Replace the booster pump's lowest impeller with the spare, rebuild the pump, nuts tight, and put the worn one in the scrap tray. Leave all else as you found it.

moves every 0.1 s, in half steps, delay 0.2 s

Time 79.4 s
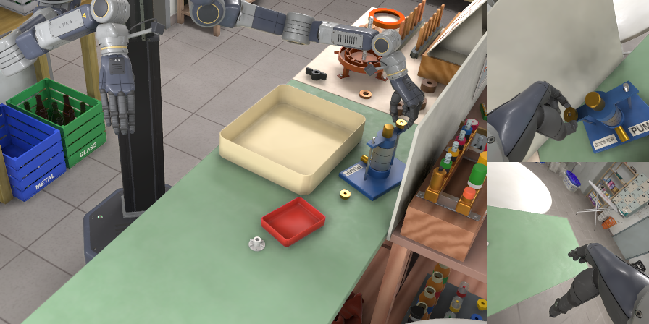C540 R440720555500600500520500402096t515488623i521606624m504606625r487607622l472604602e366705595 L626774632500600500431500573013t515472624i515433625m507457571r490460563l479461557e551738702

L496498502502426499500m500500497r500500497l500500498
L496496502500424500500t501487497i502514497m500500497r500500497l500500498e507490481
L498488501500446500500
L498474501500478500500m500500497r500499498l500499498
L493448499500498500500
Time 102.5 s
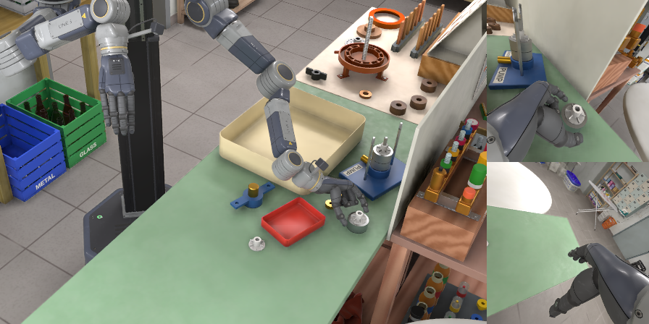C540 R440720555500600500520500402096t515488623i521606624m504606625r487607622l472604602e366705595 L589810571548564440422500437048t516496625i515411626m506457568r490460559l479461554e534758658

L464410545r500500502e528488546
L468408550r500500502e525486544
L475412556r500500502l501500502e521488545
L487420568r500500502e519490555
L500436581r500500502e514492568
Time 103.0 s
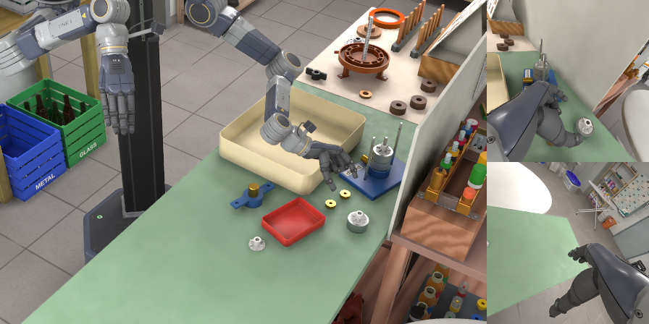C540 R440720555500600500520500402096t515488623i521606624m504606625r487607622l472604602e366705595 L579787584548564440422500437047t515496625i515411626m506457574r490460564l478461557e541757673

L521462592l500500501e506498585
L536488598e497504594
L546508595t500499500e487508596
L550518589e481506592
L552522588e474502587
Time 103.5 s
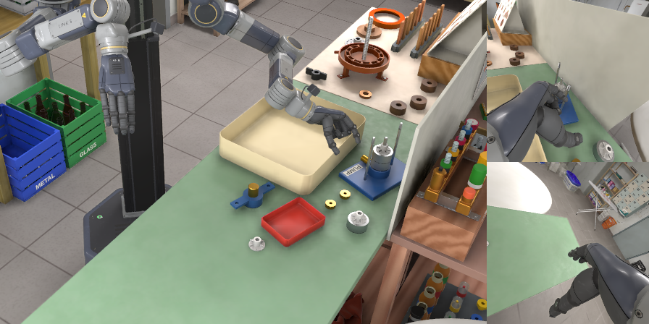C540 R440720555500600500520500402096t515488623i521606624m504606625r487607622l472604602e366705595 L583776606548564441422500437047t515496625i515411626m506457574r490460566l479461559e543756695

L552524588e472498581
L553522581e473496570
L552520569e478494552
L545514536e492494521
L539510504e509494491
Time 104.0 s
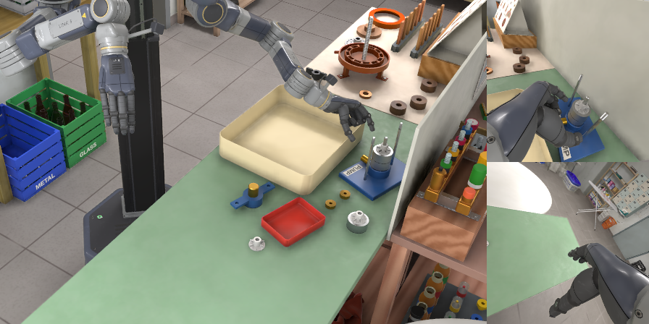C540 R440720555500600500520500402096t515488623i521606624m504606625r487607622l472604602e366705595 L600783632548564440422500437046t515495625i515411626m506457574r490460566l479461559e536756719

L534516478e519498469
L528522470e518502463
L515514480
hold
hold
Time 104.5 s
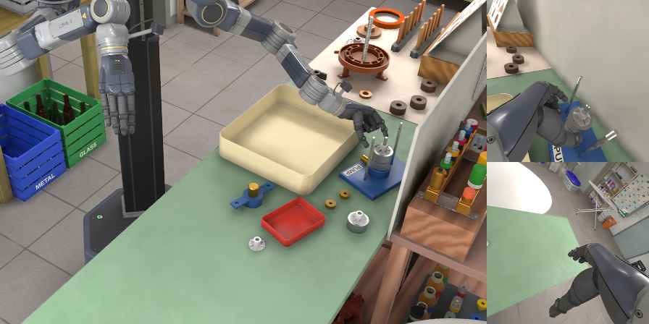C540 R440720555500600500520500402096t515488623i521606624m504606625r487607622l472604602e366705594 L610788629548565441422500437046t515495625i515411626m506457574r490460566l479461559e538756717

hold
hold
hold
L505508491
L512516483
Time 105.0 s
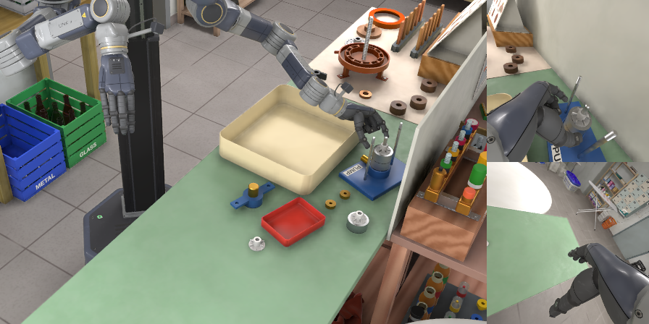C540 R440720555500600500520500402096t515488623i521606624m504606625r487607622l472604602e366705595 L610788630548564441422500437046t515495625i515411626m506457574r490460566l479461559e538756716

L513518481
L510516484
L508512488
L507508490
L503504497
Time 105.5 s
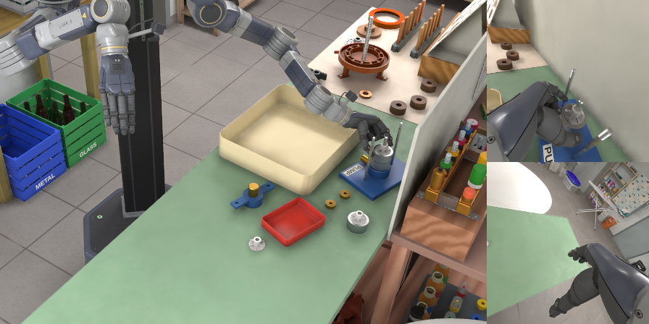C540 R440720555500600500520500402096t515488623i521606624m504606625r487607622l472604602e366705595 L613793625548564441422500437046t515495625i515411626m506457574r490460566l479461559e539757711

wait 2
Lt500497500i500503500
Lt500496500i500504500
Li500504500
Lt500496500i500504500
Li500504500
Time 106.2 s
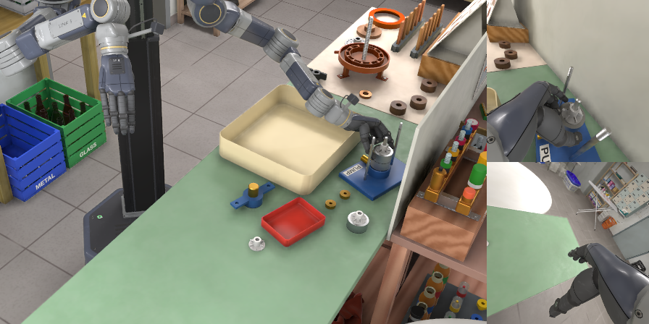C540 R440720555500600500520500402096t515488623i521606624m504606625r487607622l472604602e366705595 L614794624548564441422500437044t515494625i515413626m506457574r490460566l479461559e540757709

Lt500497500i500504500
Lt500497500i500505500
Lt500497500i500500499
Lt501496500i501505500
Lt501484498i501516498m500500498r500500498l500500498
Lt502474495i503527495m500500497r500500497l501500497
Lt502472495i503528494m500500497
L498496501t502470494i503530493m500500497r500500497l501499497
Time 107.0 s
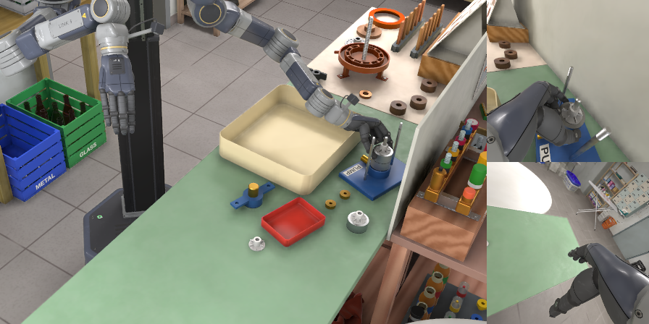C540 R440720555500600500520500402096t515488623i521606624m504606625r487607622l472604602e366705595 L614794624548564441422500437035t515488624i515419625m506457574r490460566l479461559e540757709

L498486501m500500497r500500497e508490498
L498474501m500500497l500500498e509486500
L498454501t504470494m500500497r500500497l500500498e510482502
L496438502e512478503
L496430502m500500497r500499497l500499498e515474504
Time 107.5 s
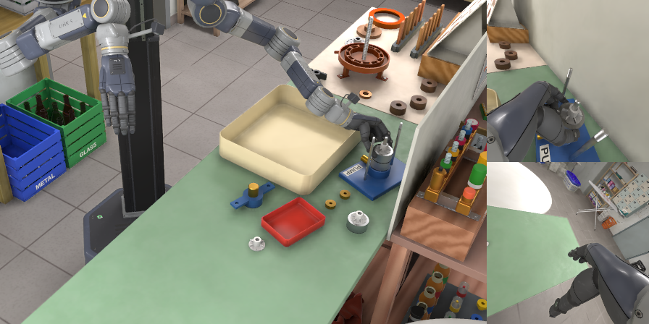C540 R441720555500600500520500402096t515488623i521606624m504606625r487607622l472604602e366705595 L614793624548565441422500437034t513487624i514421625m506457569r490460561l479460555e540756710

L495424504e516472501
L494428505e514472502
L491442509m500499498r499499499l500499499e511476506
L486464522e499488518
L480482538e488500532
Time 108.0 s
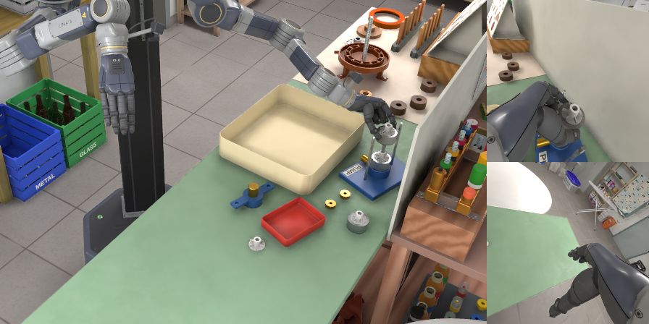C540 R440720555500600500520500402096t515488623i521606624m504606625r487607622l472604602e366705595 L614775624548564441422500437034t514487625i514421625m506457565r490459558l479459552e544749711

L490500551m500499499r500499499l500499499e479506541
L510512559e475508542
L523516555e479504536
L527518545e485502525
L528514538e482518513
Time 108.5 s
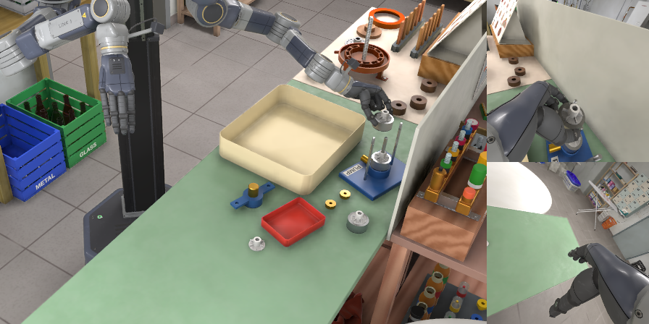C540 R440720555500600500520500402096t515488623i521606624m504606625r487607622l472604602e366705595 L613771635548564441422500437035t514487625i514421625m506455563r490458556l478458551e540748721

L533516542e455574492
L547524558e436604472
L558534572e447580472
L562536577e468544479
L564534576e484524481
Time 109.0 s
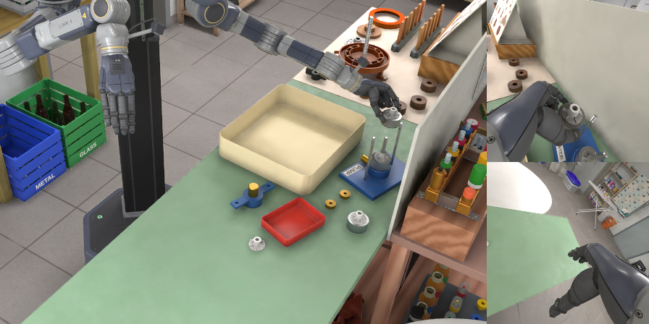C540 R440720555500600500520500402096t515488623i521606624m504606625r487607622l472604602e366705595 L621777645548564440422499437035t514487625i514421625m506455563r490458556l478458551e530762722

L563534574e495516476
L562536573e503510474
L560546567e511506471
L554556559e515502466
L541568545e517496470
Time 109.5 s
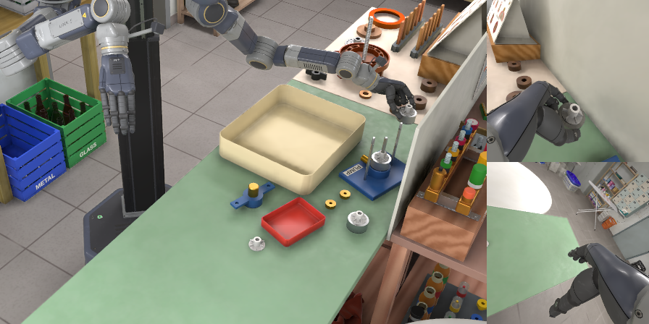C540 R441720555500600500520500402096t515488623i521606624m504606625r487607622l472604602e366705595 L641789669548565441422500437035t514487625i514421625m506455563r490458556l478458551e526769716

L528570531e519490480
L515558517
L505542506
L501526502
L498514501t502470493r500499499
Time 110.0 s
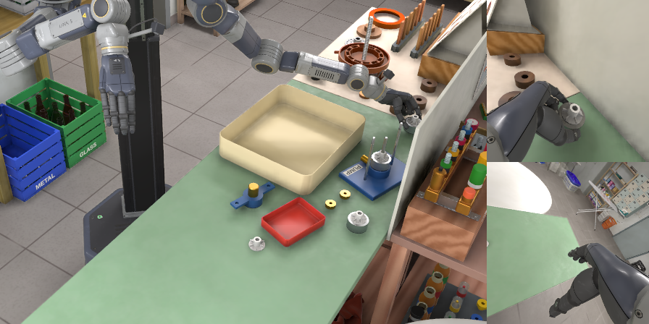C540 R441720555500600500520500402096t515488623i521606624m504606625r487607622l472604602e366705595 L652806680548565441422500437035t514487625i514421625m506455563r490458556l478458551e530768710

hold
hold
hold
Lt501479497i503521497
Lt500494500i501506500
L498500501t500501500i500499500
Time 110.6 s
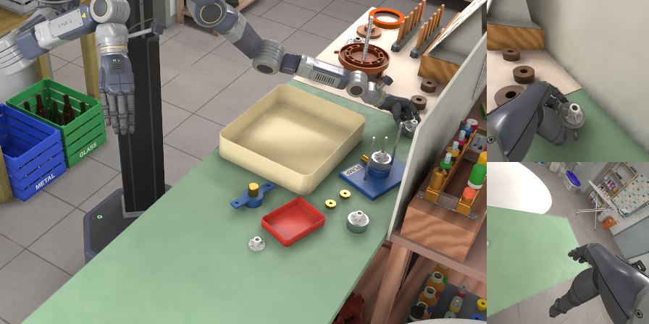C540 R440720555500600500520500402096t515488623i521606624m504606625r487607622l472604602e366705594 L652812680549564441423500437034t514487624i514421625m506455563r490457555l478458551e530768708

Lt500502500i500498500
Lt500503500i500497500
L496496502t500504500i500496500m500500501r500500501
L491488509t500507500i500492500m500501505r500501502l500501501
L486476517t500505500i500494500m500502507r500502506l500502503
L479452525m500502508r500501504l500502505
L473432528t501500500m500500506r500501506l501501503e470522512
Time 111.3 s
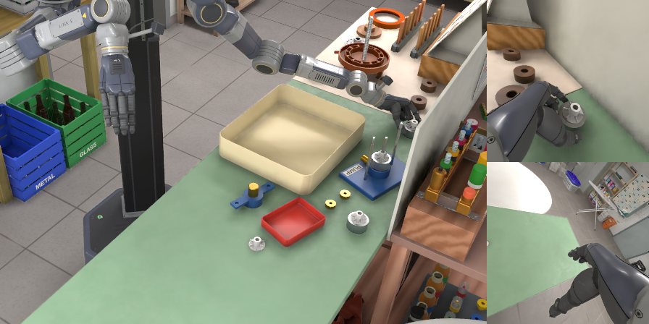C540 R441720555500600500520500402096t515488623i521606624m504606625r487607622l472604602e366705595 L652812680548565441423500437042t514492624i514416625m506455563r490457556l478458551e529769709

L477426513i501500500m500500504r500501505l501502504e475524489
L477434489t500499500r500501505l501502503e485522472
L464450455r500500502e476530454
L447468432m500500501r500500501l500500502e463538440
L436484419e458538447
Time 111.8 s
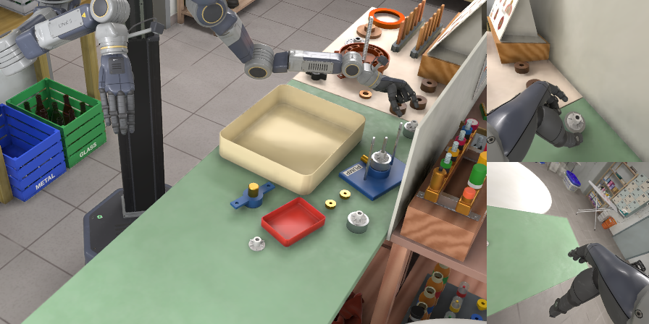C540 R440720555500600500520500402096t515488623i521606624m504606625r487607622l472604602e366705595 L646797684549564441423500437047t515496624i515411625m506457573r490460564l479461556e523774709

L433494417
L434498414
L434498414
L434500414
L433502412
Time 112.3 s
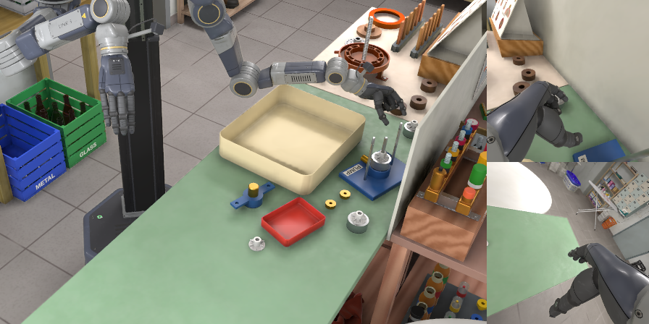C540 R440720555500600500520500402096t515488623i521606624m504606625r487607622l472604602e366705595 L629791662549564441423500436047t515495624i515411625m506457574r490460566l478462559e511784696

L435504411
L443506414
L465514428e501498488
L486518445e512496492
L495512471
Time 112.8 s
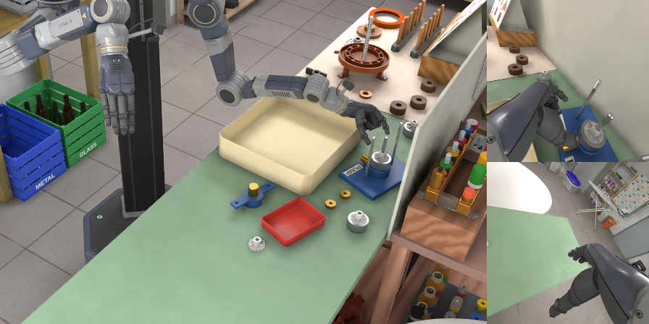C540 R440720555500600500520500402096t515488623i521606624m504606625r487607622l472604602e366705594 L612792637549564441423500437047t515495624i515411625m506457574r490460566l478462559e503787690

hold
hold
hold
hold
L505508491
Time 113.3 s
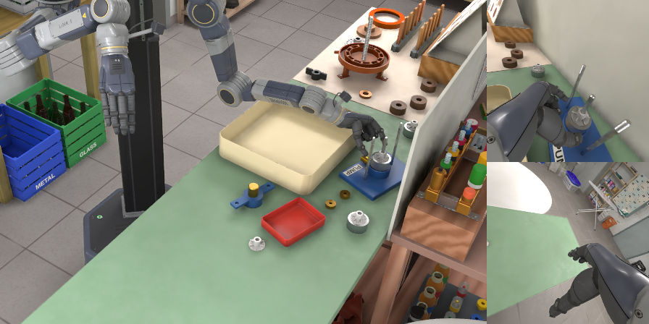C540 R440720555500600500520500402096t515488623i521606624m504606625r487607622l472604602e366705595 L610795629549564441423500437047t515495624i515411625m506457574r490460566l478462559e504787688

L512518483
L516518482
L514514483
L509512487
L505508491
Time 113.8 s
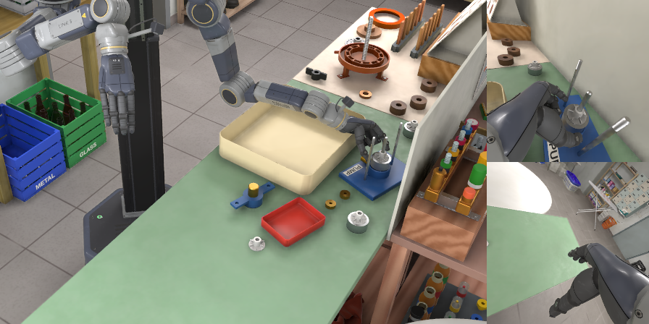C540 R440720555500600500520500402096t515488623i521606624m504606625r487607622l472604602e366705595 L612798626548564441422500437047t515495624i515411625m506457574r490460566l478462559e507786687

L503504497
hold
hold
hold
Le508496507
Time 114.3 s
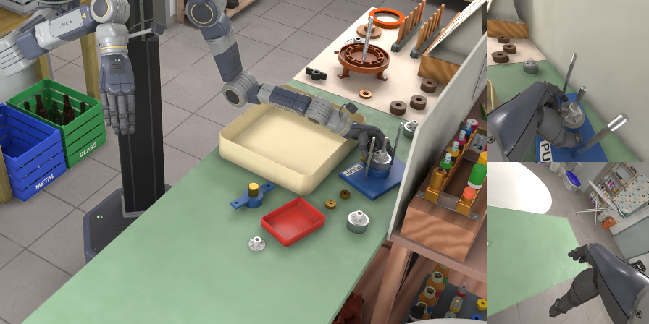C540 R440720555500600500520500402096t515488623i521606624m504606625r487607622l472604602e366705594 L614801624548564441422500437047t515495624i515411625m506457574r490460566l478462559e509785686

Le517494517
Le522490523
Le525488526
Le527486525
Le527486525
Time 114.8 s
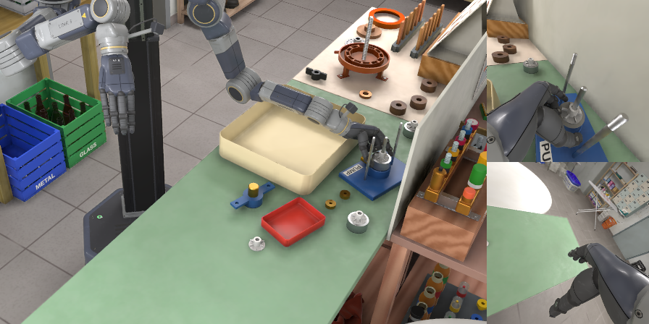C540 R440720555500600500520500402096t515488623i521606624m504606625r487607622l472604602e366705595 L614801624548564441423500437047t515495624i515411625m506457574r490460566l478462559e511784689

Le530484526
L497496499e531480525
Le533476524
Le526480519
L497498503
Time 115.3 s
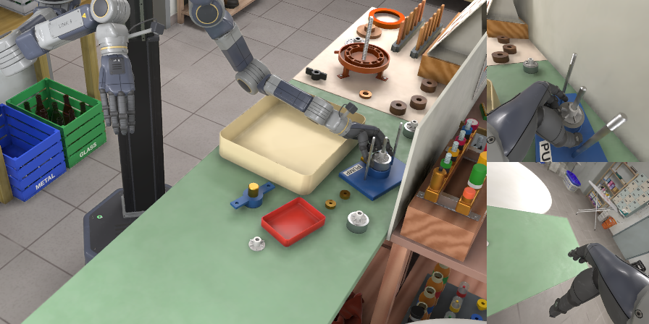C540 R440720555500600500520500402096t515488623i521606624m504606625r487607622l472604602e366705595 L614801623548564441423500437047t515495624i515411625m506457574r490460566l478462559e519780697

hold
hold
hold
Lt500496500i500505500
hold
Lt500496500i500505500
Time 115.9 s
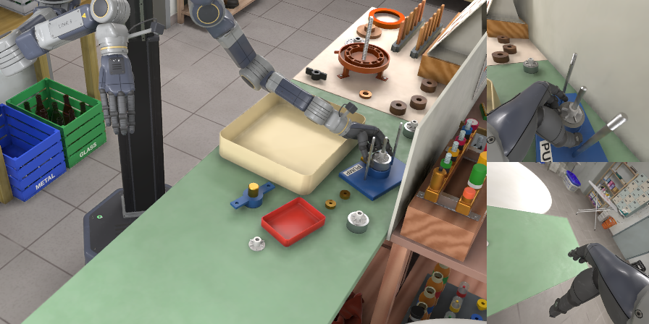C540 R440720555500600500520500402096t515488623i521606624m504606625r487607622l472604602e366705595 L614801624548564441422500437046t515495624i515411625m506457574r490460566l478462559e522777700

Lt500496500i500505500
Lt500496500i500505500
Lt500496500i500505500
Lt500496500i500499500
Li500505500
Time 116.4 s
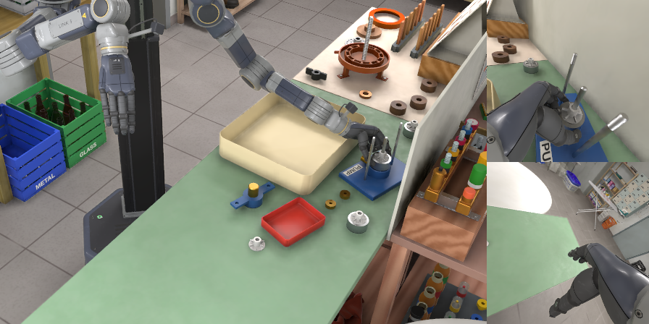C540 R440720555500600500520500402096t515488623i521606624m504606625r487607622l472604602e366705594 L614801624548564441422500437037t515489624i515418625m506457574r490460566l478462559e521777700

Lt501486498i501516498m500500498r500500498l501499499
Lt502476496i502527495m500500497r500500497l501499497
L498492501t502473495i503530494m500500497
L498480501t502471494i503531493m500500497r500500497
L498462501t503470494m500500497r500500497l500500498
L498444501m500500497l500500498e517488503
L497432503m500500497r500500497l500499498e524482504
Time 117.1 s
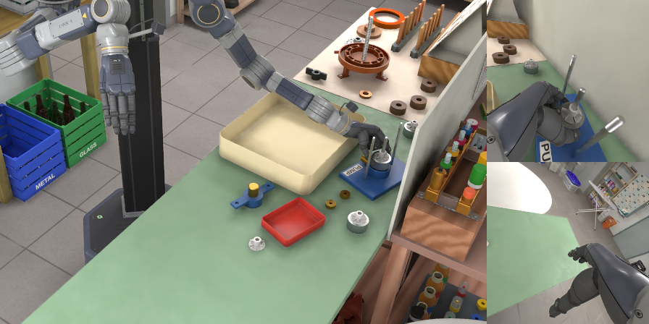C540 R441720555500600500520500402096t515488623i521606624m504606625r487607622l472604602e366705595 L614799624548565441423500437034t513487624i515421625m506457570r490460562l479461556e522777699

L495424504e525482502
L495422504t506469493m500500497r500499497l500499498e526480499
L496424502e527478496
L495428504m500500497l500499498e525478497
L493440508500502500500t503470493m500499498r499499499e521482502
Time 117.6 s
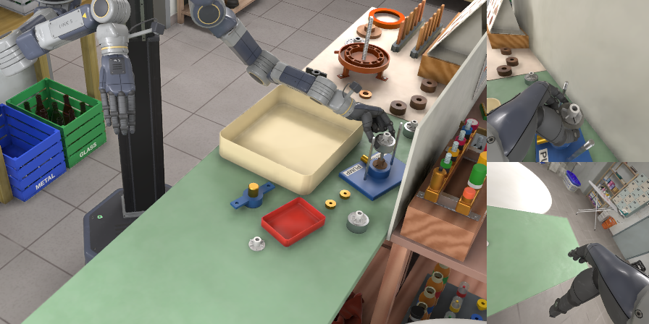C540 R441720555500600500520500402096t515488623i521606624m504606625r487607622l472604602e366705595 L614784624548565441423500437034t513487624i514421625m506457567r490460559l479459553e527773700

L488458517500506500500e506492513
L480478533500508500500e486506526
L485500549500510500500m500499499r500499499
L502518561500512500500e453528533
L524534571500514500500e444536517
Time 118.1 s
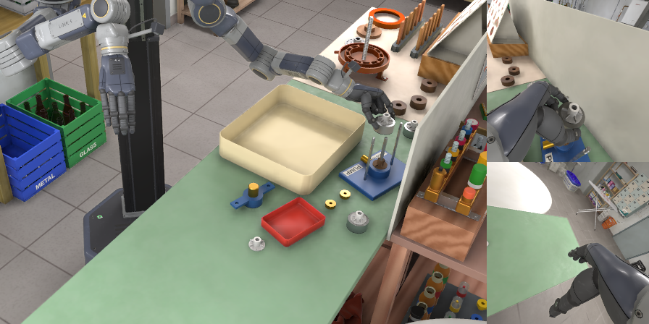C540 R441720555500600500520500402096t515488623i521606624m504606625r487607622l472604602e366705595 L612770627546564439420500440034t516487624i514421625m506456563r490458557l478458552e529771704

L542546576500518500500e447534505
L551554578500518500500t501470494r500499499e462524500
L553554577500518500500e479514497
L551558573500518500500e493506494
L549566568499518498500e503500492
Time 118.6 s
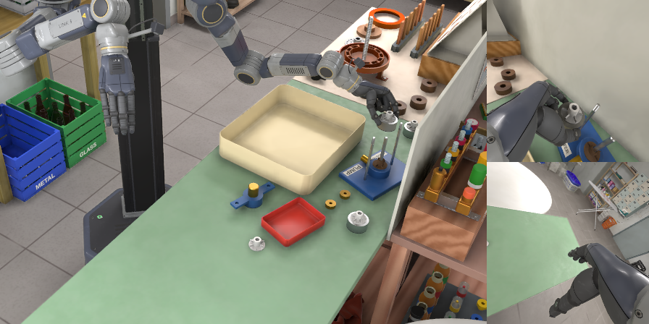C540 R440720555500600500520500402096t515488623i521606624m504606625r487607622l472604602e366705595 L621782648535565432411500454034t515487624i514421625m506455563r490457556l478458551e516779708

L541574556499518498500e509498487
L530582541500516500500e515496480
L517576527502514499500e513498476
L506560513501510497500e510500478
L500540504e506500484
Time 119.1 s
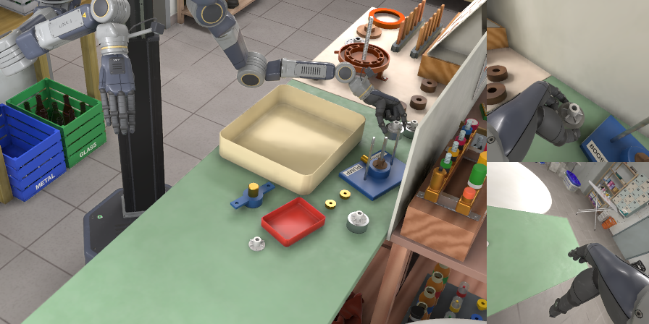C540 R441720555500600500520500402096t515488623i521606624m504606625r487607622l472604602e366705594 L633803663524564427405499469034t514487624i514421625m506455563r490457556l478458551e518779705

L496524502500502500500e503500492
L496512502
hold
hold
hold
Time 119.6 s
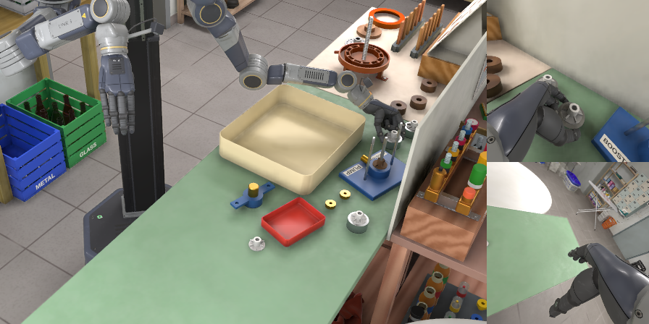C540 R440720555500600500520500402096t515488623i521606624m504606625r487607622l472604602e366705595 L633812664521564426404500472034t514487624i514421625m506455563r490457556l478458551e519779702

L497500499t501484498i502515498
Lt499500500i499500500
L497498499t500501500i500499500
Lt500503500i500497500
Lt500503500i500497500
L499496503t500506500i500495500m500501503r500501502l500501502
L496488511t500503500m500501507r500503503l500501504
L493476523t501501500i501499500m500502507r500502506l500501503e493504499
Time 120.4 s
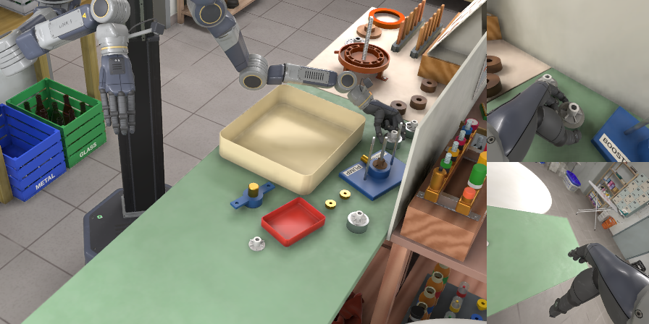C540 R440720555500600500520500402096t515488623i521606624m504606625r487607622l472604602e366705594 L633812664521564426404500472040t514491625i514417625m506455563r490457556l478458551e519779702

L488452532t501499500m500501507r500501504l501501505e490508489
L487430535500498500500m500500505e492506488
L485426516t500499500r500500502l501501504
L483434488500498500500r500500502l500500502
L471454452m500500501r500500502
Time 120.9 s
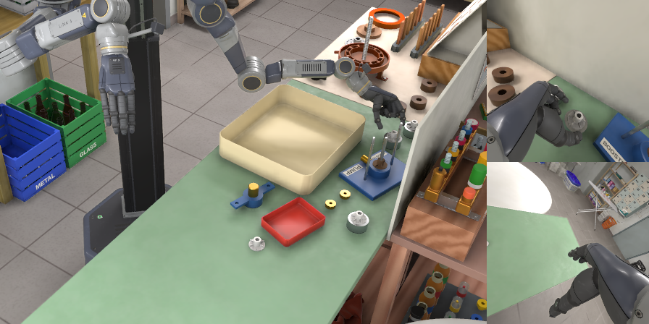C540 R440720555500600500520500402096t515488623i521606624m504606625r487607622l472604602e366705595 L631800671522564426404500471042t515493625i515415625m506457573r490459562l479460557e517780701

L455472422500498500500r500500502l500500501
L446488406r500500502
L447498404500498500500r500500502
L449506405500496500500
L454512406
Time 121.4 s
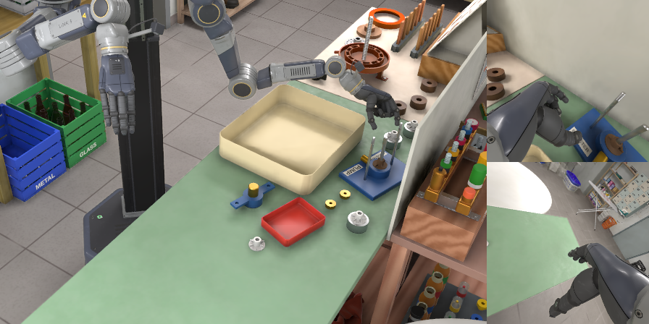C540 R440720555500600500520500402096t515488623i521606624m504606625r487607622l472604602e366705595 L622792655523564427405500469042t515492625i515415625m506457574r490460565l478461559e511784696

L467518420
L483520440500498500500
L495512469
L498502492
hold
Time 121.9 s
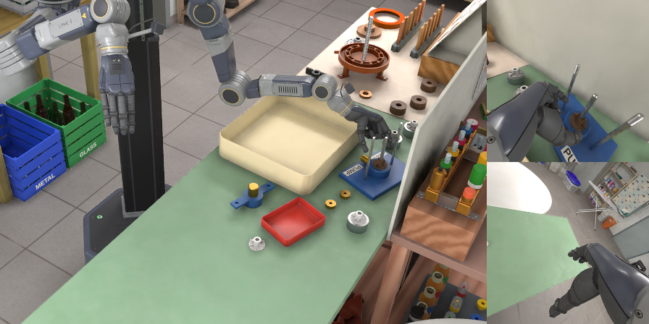C540 R440720555500600500520500402096t515488623i521606624m504606625r487607622l472604602e366705594 L612796630525565428406500467042t515492624i515415625m506457574r490460566l478461560e504787689

hold
Le503498507
Le508498518
Le512496525
Le513494529
Le513492529
